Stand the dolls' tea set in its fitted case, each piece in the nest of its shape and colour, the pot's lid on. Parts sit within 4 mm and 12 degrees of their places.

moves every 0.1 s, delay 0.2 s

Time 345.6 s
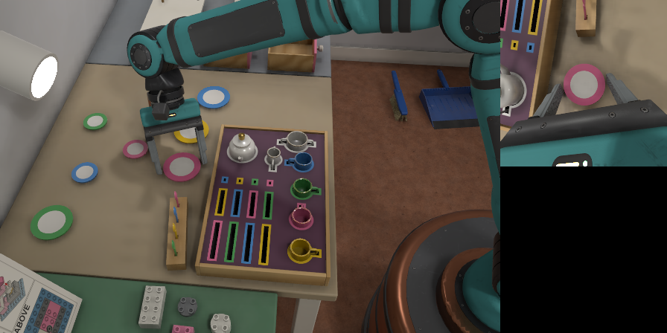C550 R465682399514588455405500470082

hold
hold
hold
R501497499501500500495
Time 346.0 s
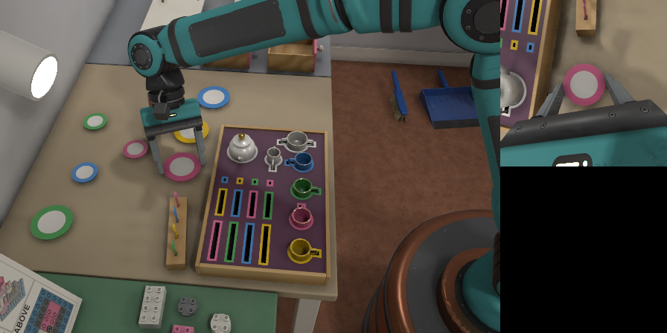C550 R465682399514588455405500470075

R501487499501499500500
R501475498503497501500
R503463494510490504500
R504456488517483507500
R507455480523477510500
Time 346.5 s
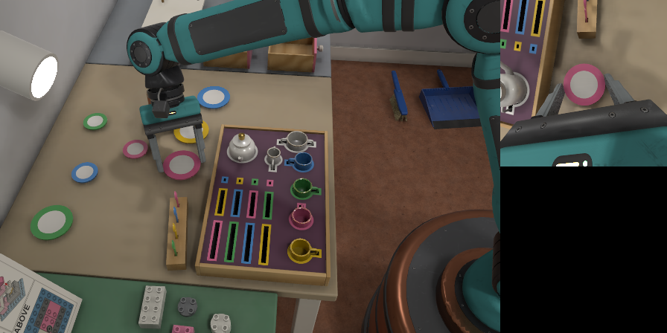C550 R465679399514589456405500469075

R509459473525473513500
R512466466525472516500
R513472461524471519500
R515479458523471521500
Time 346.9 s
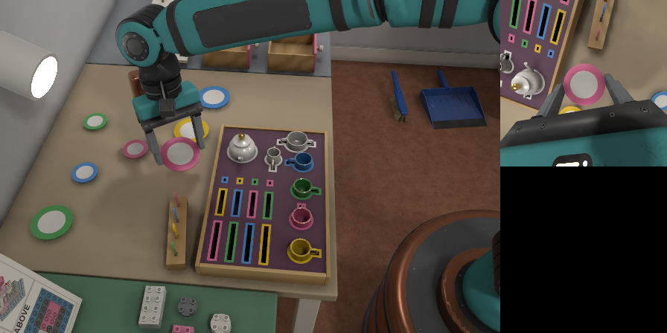C550 R467666394512597479414500449075

R515485456521471522500
R516491454519471524500
R516495453516471526500
R516500453514470527500
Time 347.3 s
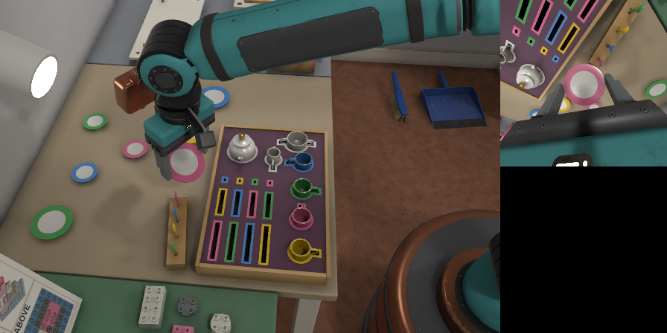C550 R472659380489599509438500421075

R516504454512471528500
R516508457509471528500
R515511460507473527500
R513515468504479521500
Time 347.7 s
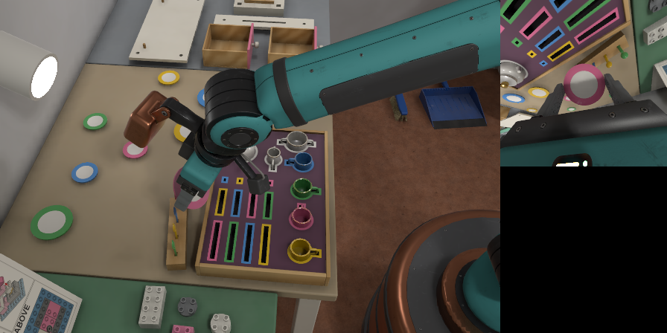C550 R476659367461591516463501407075

R510518476502486515500
R506514486500492508500
R503508493
hold
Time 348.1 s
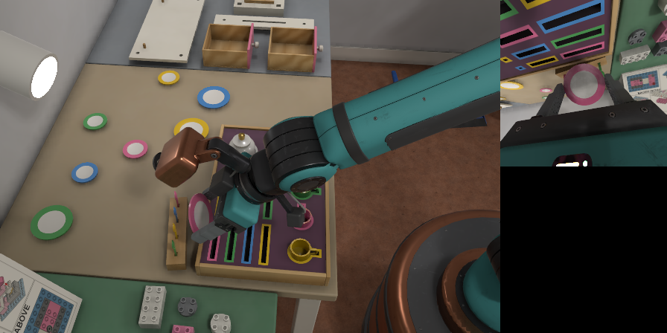C550 R480664355435576508489501401075

hold
hold
hold
hold
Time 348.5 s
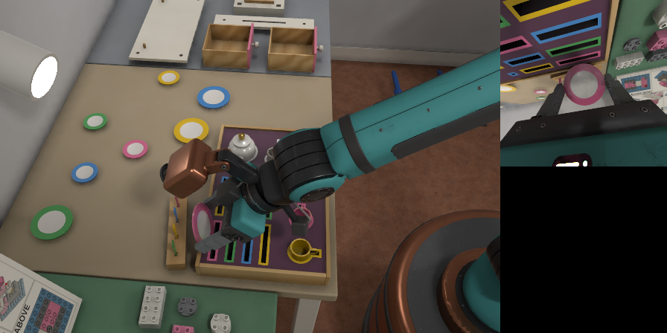C550 R481665354433574506491500400075

R501499501
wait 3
R502503500
R504506500
R505509500
R506509500
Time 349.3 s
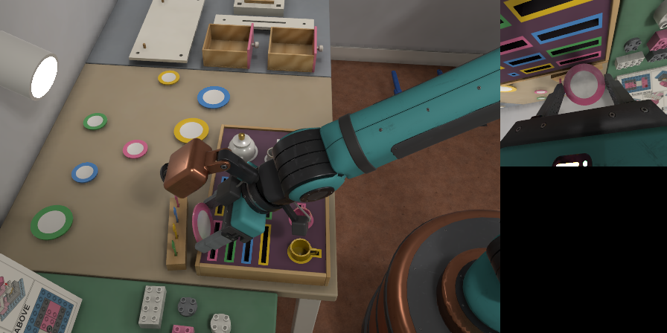C550 R481666354434574506491500400075

R508507499
R511506499
R512504499
R511503499
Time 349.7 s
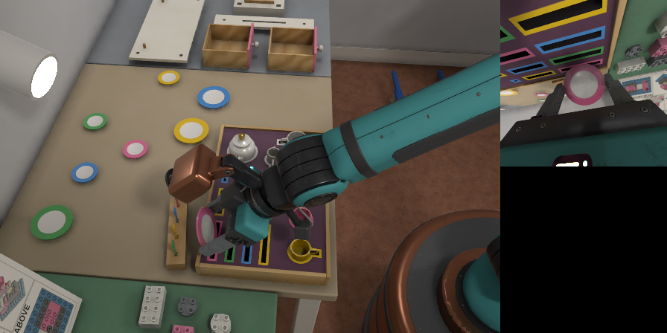C550 R483669354433574506491500400075

R507504499500500500504
R504506500
R501507500
R499505501
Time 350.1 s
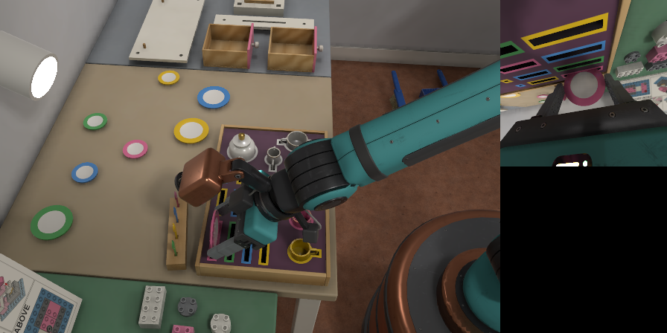C550 R486670353433574506491500400075

R499503500
hold
hold
hold
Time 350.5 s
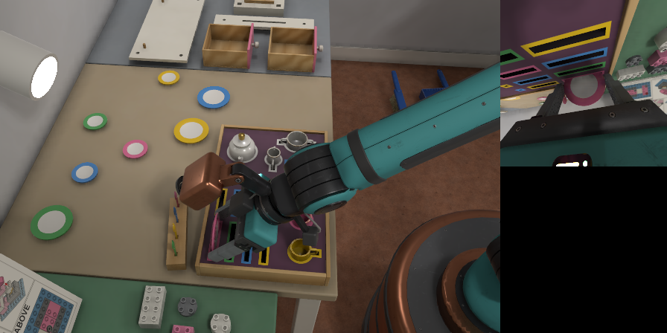C550 R485672353433574506491500400075

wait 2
R501498500500500501510
R501498500500500501507
hold
R501499500500500500500
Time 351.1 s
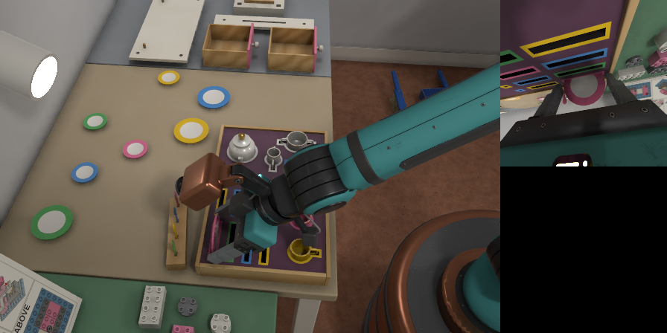C550 R485673353433574506491500400085

R502493500
R506482500500498499500
R507474499500495497500
R504474498500489495500
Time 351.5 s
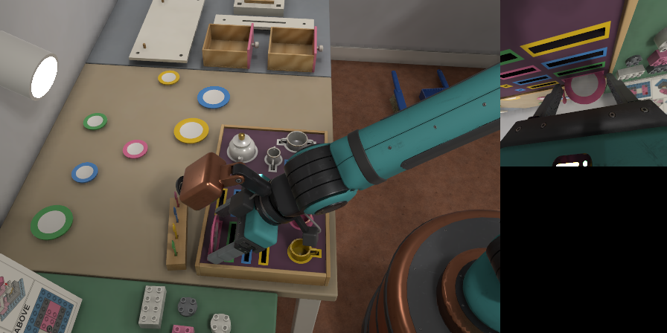C550 R485672353433574506491500400082

R500477496500485493500
R496479495500482492500
R494479494500478491500
R491478491501471488500
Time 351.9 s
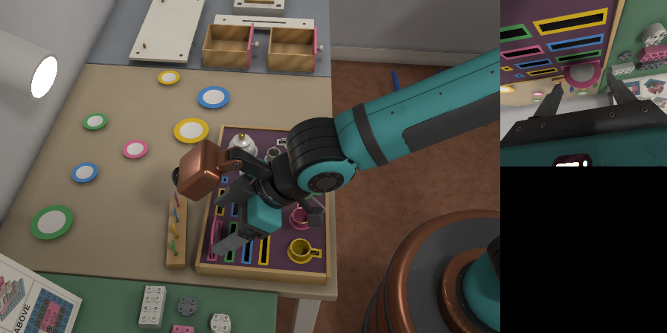C550 R486663353438579497505501400082

R487479488503464486500
R483482487505460484500
R479485486507458484500
R477489487509458485500
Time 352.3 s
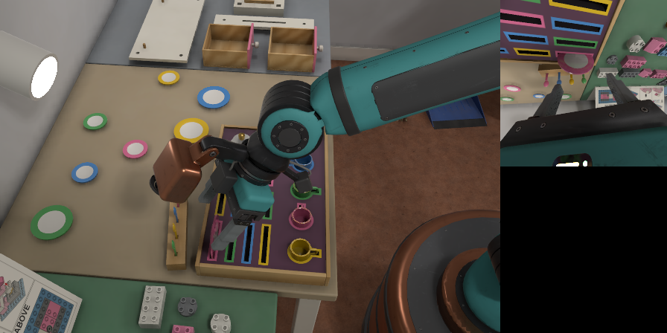C550 R483658350452586483534501406082

R475493488511458486500
R473497491513459487500
R472500493515459489503
R470503496516459490500
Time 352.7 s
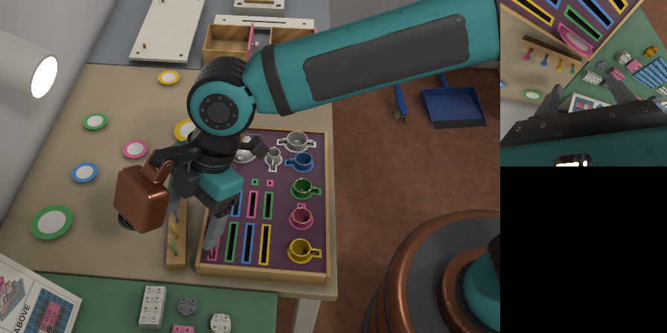C550 R474654345480595477577501436082

R470504499517459492500
R469506502517459494500
R470507505518459497500
R470508508518459499500
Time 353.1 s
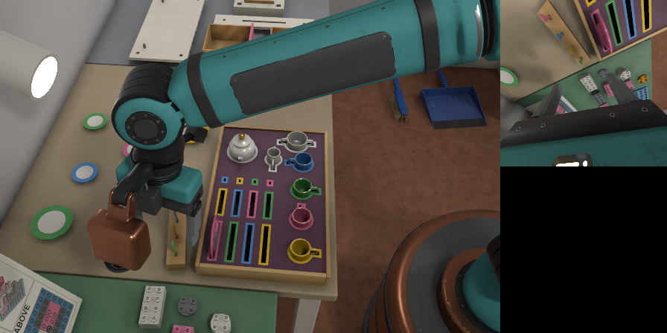C550 R466656344495599488596501472085

R470508510518459501500
R470508511518460503500
R470509513518460505503
R471509515517460507500
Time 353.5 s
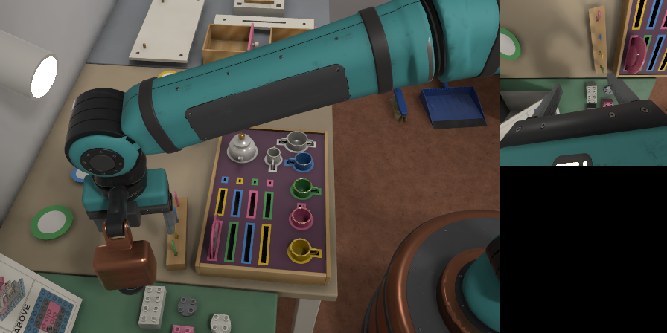C550 R456659347498600506598501519085

R471510516516459509500
R471509517515459511500
R469510518514459513500
R465512521512460514500
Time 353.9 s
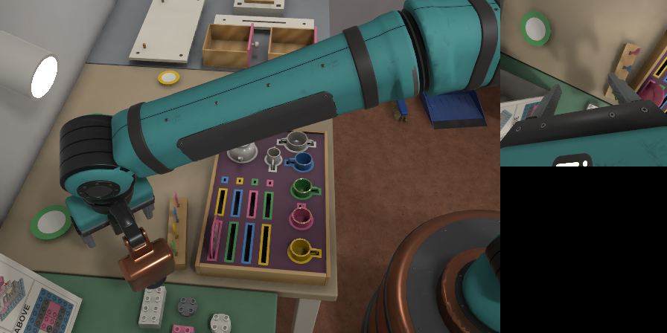C550 R446662351484596521580500560088

R459514524509466513500
R451517527505477509500
R444519528
R440520526501496503500
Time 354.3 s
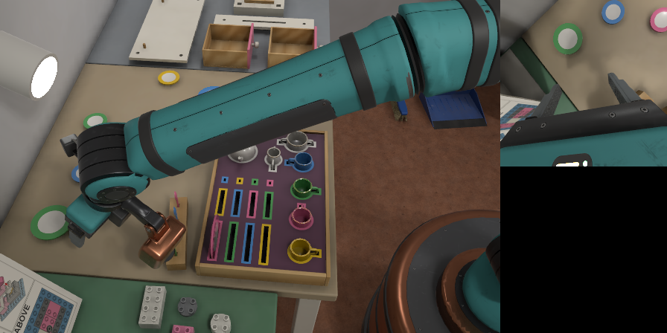C550 R432667359460590521545500589088

R443519521
R451515514
R464510508
R479505504
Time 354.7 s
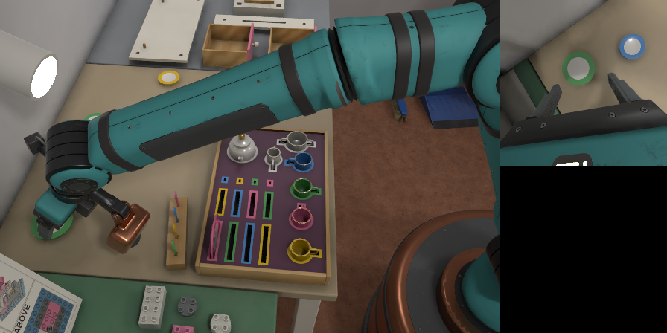C550 R413674366458589520542500591088

hold
hold
hold
hold
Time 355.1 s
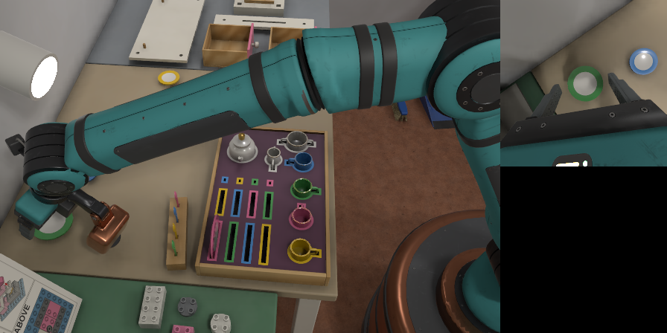C550 R408675366458588520542500591088

R501506500
R501513500
R501517500
R501515500
R501510500
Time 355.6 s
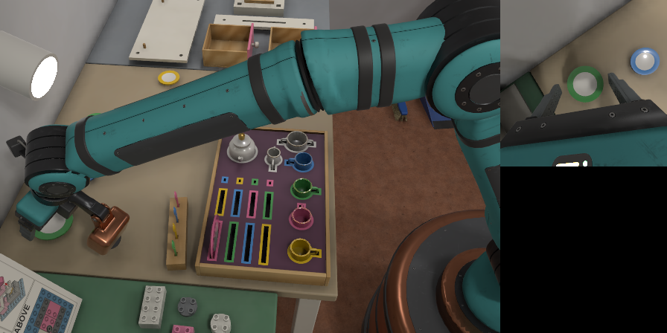C550 R408677366457588520542500591088

R501505501500500500494
hold
hold
hold
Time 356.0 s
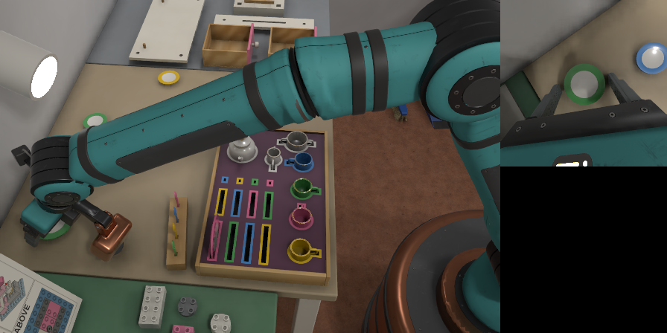C550 R408682366457588520542500591088

hold
hold
R501498500500500500489
hold
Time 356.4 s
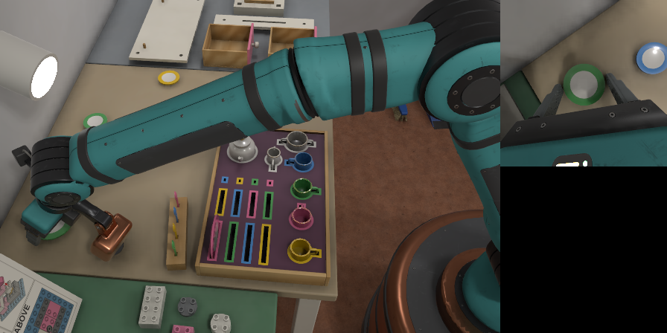C550 R408682367458588520542500591082

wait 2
R501497500500500501494
R506488500
R513478499
R529470497
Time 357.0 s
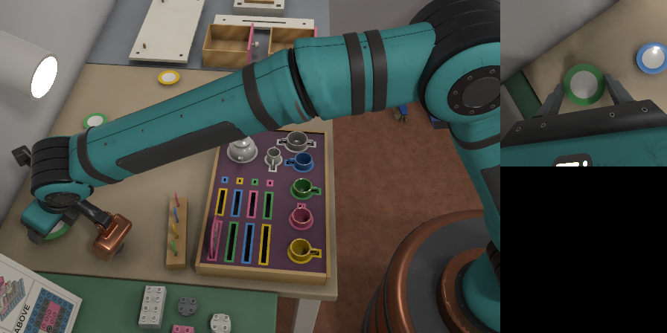C550 R408682366457588520542500591075

R545467495
R557467494499501499500
R563469493499504498500
R560474494496514494500
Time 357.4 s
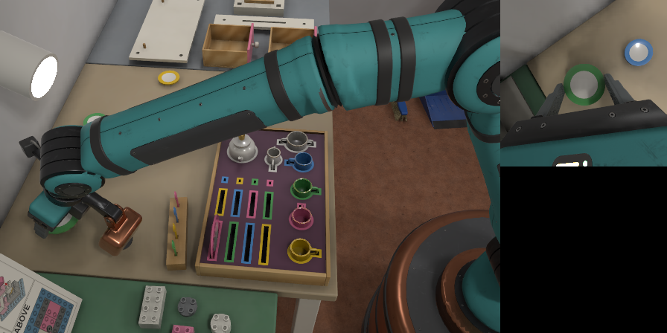C550 R415675366457588520542500591075

R555478494494525490500
R547482494491534487500
R541485495489539486500
R537486495487541487500
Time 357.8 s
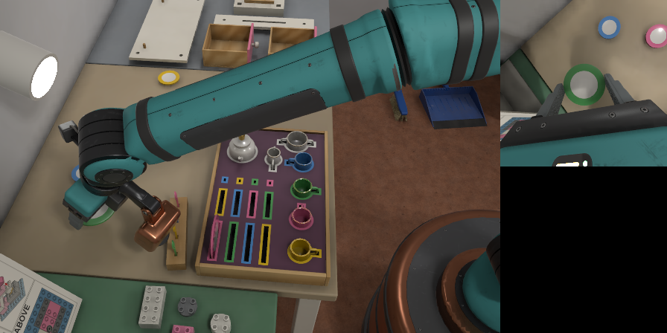C550 R434666364463590522553501585075

R536486496485541489500
R535486496484541491500
R535486496483541492500
R534487495482541494500
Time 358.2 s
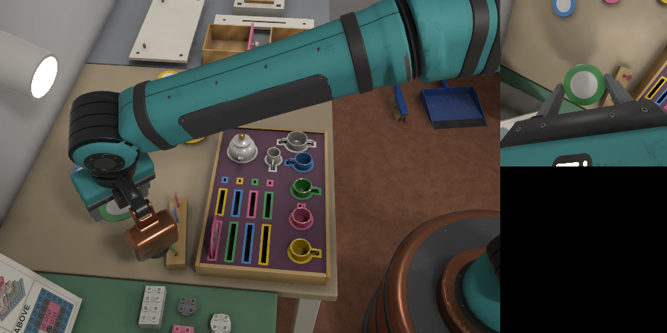C550 R447661362486597520584501554075

R534487494482541496500
R534487495481541499500
R534487494481541501500
R534488494482540503500
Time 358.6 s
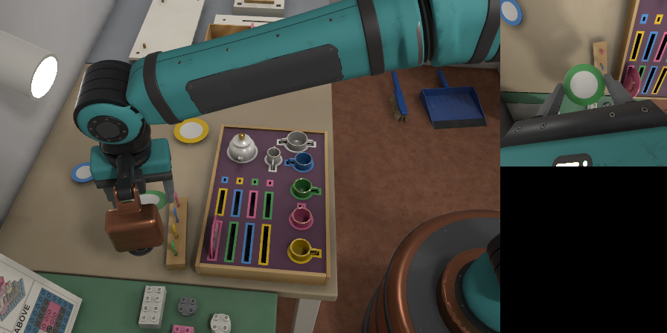C550 R458658361499600504599501511075

R533488494482540505500
R532489494483540507500
R532490494484541509500
R531492493486541511500
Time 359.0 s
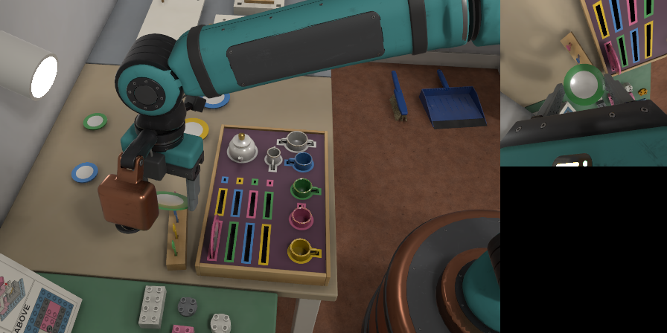C550 R468654359494599485594501466075

R530493493487540512500
R527497493488540514500
R525500493490540515500
R522506493492540516500
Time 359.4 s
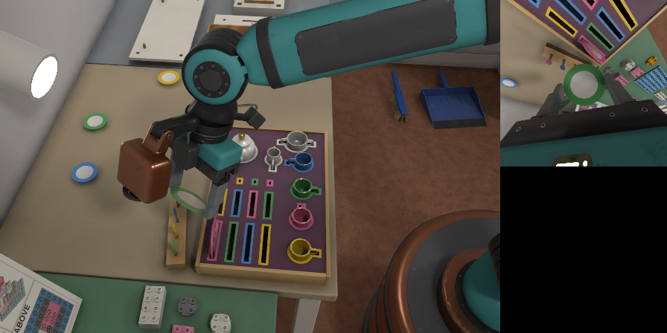C550 R479651356471593476565500424075

R519511494494540517500
R514515495496535515500
R510516496498529513500
R507517497500524511500
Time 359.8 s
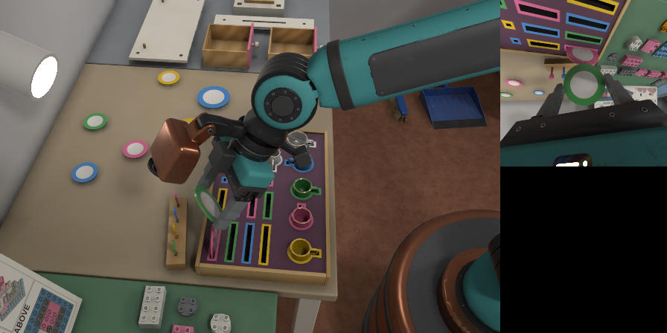C550 R486654355447584487524500403075

R505519497500519510500
R503523498500515508500
R502522498
R501515498500505503500
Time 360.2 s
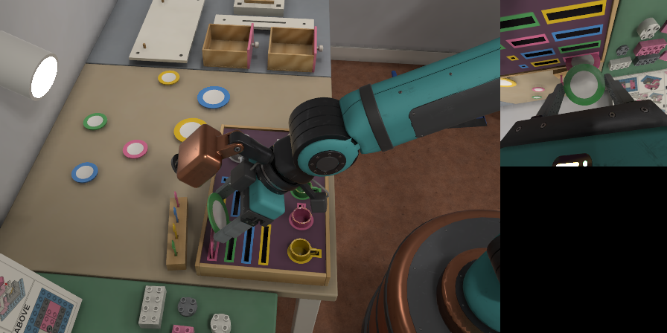C550 R488660354436576502498500400075

hold
hold
hold
hold
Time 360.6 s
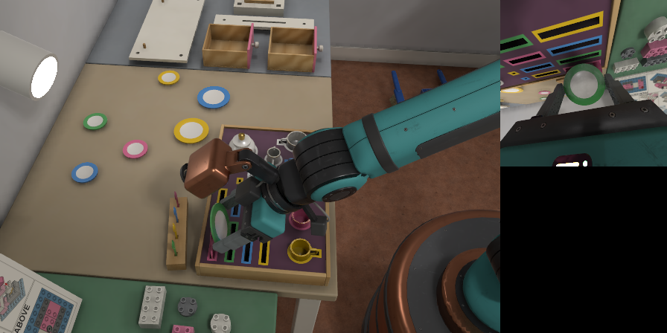C550 R488665353433574506491500400075

R503503500
R504507500
R505509500
R505510500
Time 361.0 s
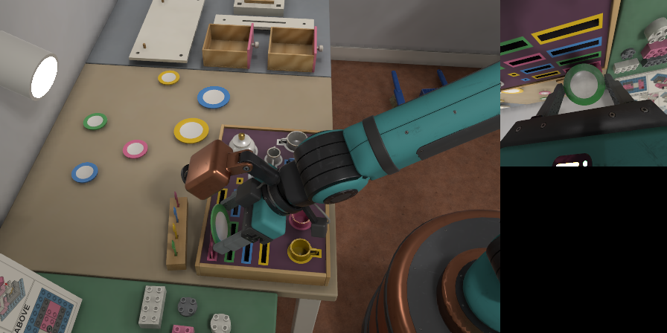C550 R488666353433574506491500400075

R508508499
R511506499
R512503499
R512503499
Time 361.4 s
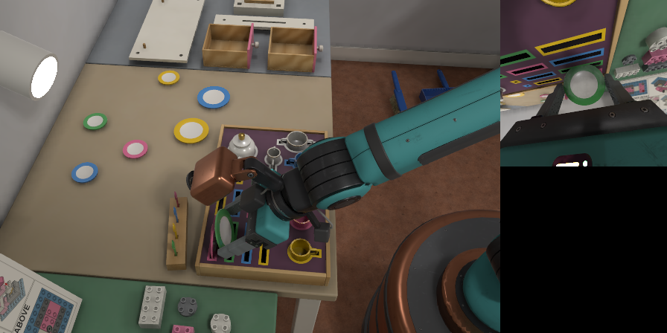C550 R490669353433574506491500400075

R508504499
R504506500
R501506500
R500505500500500499500
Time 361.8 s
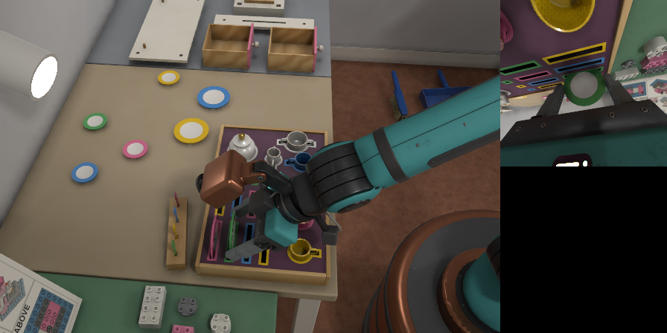C550 R493670353433574506491500400075

R499503500
hold
R500500500
hold
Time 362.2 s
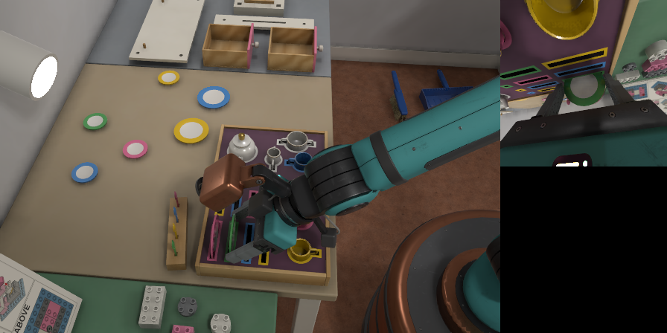C550 R493672353433574506491500400075

hold
R501499500500500500510
R501499500500500500507
hold
hold
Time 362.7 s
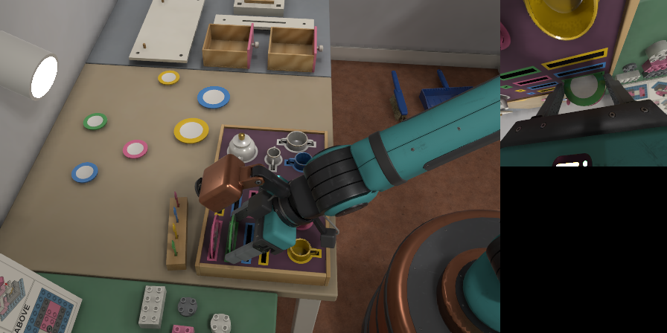C550 R493673353434575506491500400082

R503492500
R507482500
R510468507500500497500
R513456517499500493500
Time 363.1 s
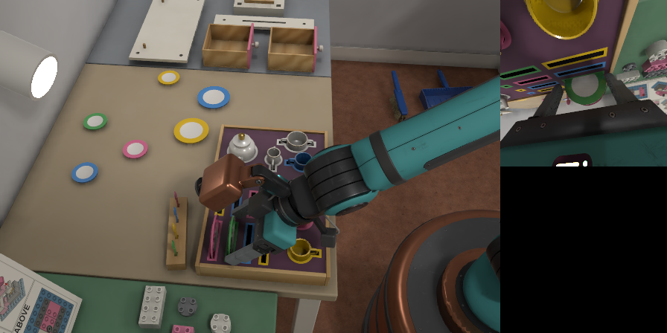C550 R493672353434575506491500400082

R515454531498501487500
R518459544497500481500
R518468555497500478500
R516478563497500476500
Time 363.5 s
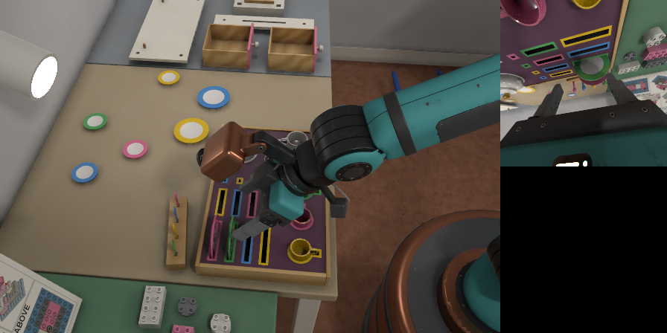C550 R497659359440580506490500400082

R513486568498500476503
R509494571498501476500
R504499572498501476500
R498503572498501477500
